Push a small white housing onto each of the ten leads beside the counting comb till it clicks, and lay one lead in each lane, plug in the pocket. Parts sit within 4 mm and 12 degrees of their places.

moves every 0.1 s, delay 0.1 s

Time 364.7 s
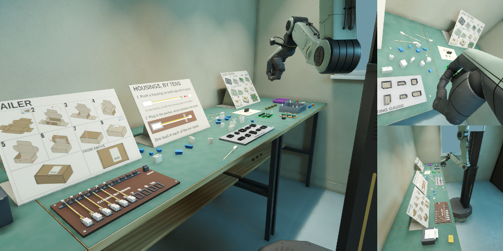C515 R603525545500600500487500599000t523551625i526566632m508554575r486552567e607497434

B504500499
B515500500
R498500501 B529500500
B540500499
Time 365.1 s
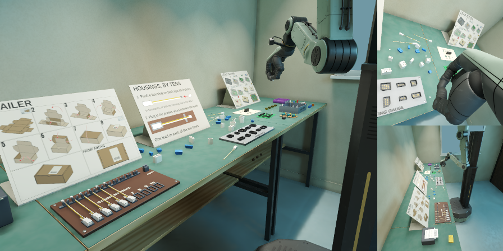C515 R600524547500600500488499599000t523551625i526566632m508554575r486552567e605497436

B547500499
B548500499
B543500499
B535500499
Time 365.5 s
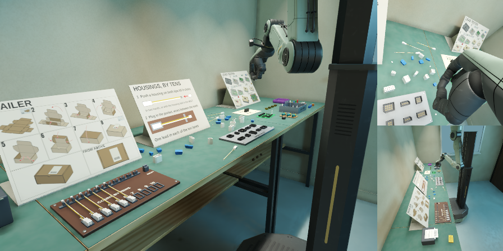C515 R583525560500600500488500599000t523551625i526566632m508554575r486552567e589497448

B523500499
hold
hold
hold
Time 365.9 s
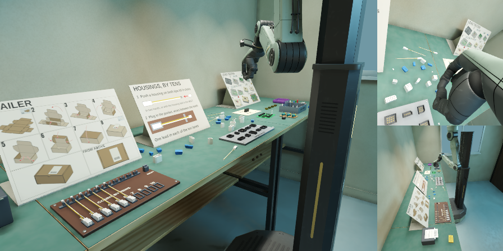C515 R576525565501600500489500599000t523551625i526566632m508554575r486552567e581497455

hold
hold
hold
hold
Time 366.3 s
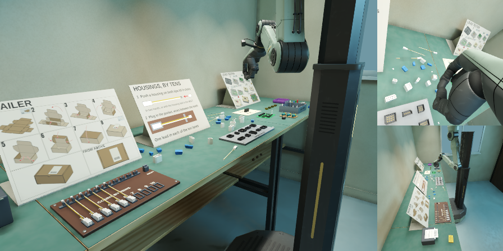C515 R577524564500600500488500599000t523551625i526566632m508554575r486552567e581497454

hold
R500500499500499500500
R490501498499492502500
R479503496498484504500
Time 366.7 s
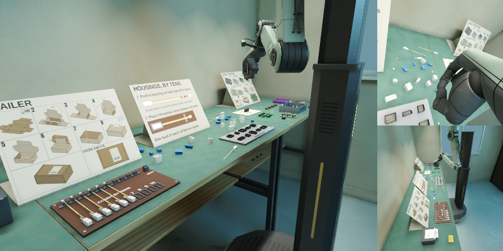C515 R577525564500600500486500599000t523551625i526566632m508554575r486552567e581497454

R472504495497478505500
R467505494496474507500
R464505493495472507500
R464505493494472506500
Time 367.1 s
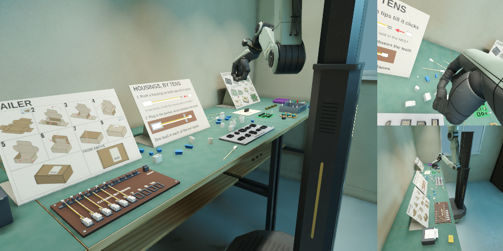C515 R565526562494600495458502591000t523551625i526566632m508554575r486552567e581498459

R463505493493471506500
R461505493493471506500
R459506489493471504500
R457507482494472503500
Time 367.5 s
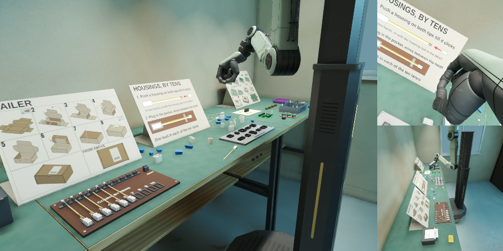C515 R548529559491598482423504564000t523551625i526566632m508554575r486552567e583500472

R456508472496476502500
R457510462498480501500
R459510457499484501500
R461510457500487501500
